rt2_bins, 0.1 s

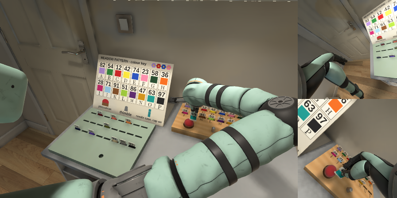R 481 -512 117, 0 0 -100, 83 -56 0, 0, tips 13 36 104, 20 45 105, 4 44 105. L 446 123 344, 0 0 -100, -98 -19 0, 81, tips 13 10 103, 18 -89 104, 3 -90 105. Base. Camera -72 -242 639, 80 -12 -59, -18 -98 -5

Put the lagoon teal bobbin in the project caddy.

0 124 109 128 128 128 128 255 128 128 128 128 128 128 128 128 128 128 128 128 128 128 128 0 128 128 128 128 128 128 128 128 128 128 128 128
